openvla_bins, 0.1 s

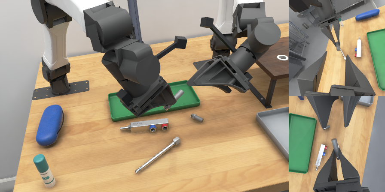R 64 7 670, 49 63 61, 51 36 -78, 12. L 123 -37 679, -72 68 -10, -14 0 99, 54. Camera 565, -7 -79 -61

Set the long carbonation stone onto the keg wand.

127 128 129 130 128 128 31 121 133 126 127 127 128 184
